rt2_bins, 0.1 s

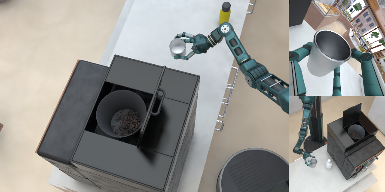R 724 211 326, 66 68 -32, 75 -59 30, 73, tips 0 -73 151, 26 15 152, -27 16 152. Camera -115 652 1828, 40 -10 -91, -44 -89 -10

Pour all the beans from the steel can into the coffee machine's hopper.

0 124 117 113 131 131 122 155 128 128 128 128 128 128 128 128 128
